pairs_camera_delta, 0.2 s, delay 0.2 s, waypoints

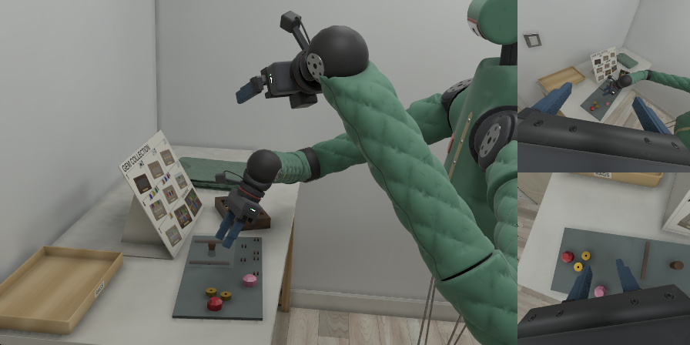R -87 167 1533, -49 87 8, -38 -29 88, 44. L 25 -137 1056, -42 13 90, 89 -14 44, 110. Base. Camera 758, 3 -95 -30

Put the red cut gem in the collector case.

R: position x=-10 y=+40 z=-92 rotation rx=-0.2 ry=-9.6 rz=-3.2 | L: position x=+0 y=+0 z=+0 rotation rx=+0.0 ry=+0.0 rz=+0.1 | base forward=+0 left=+0 turn_left=+0.0
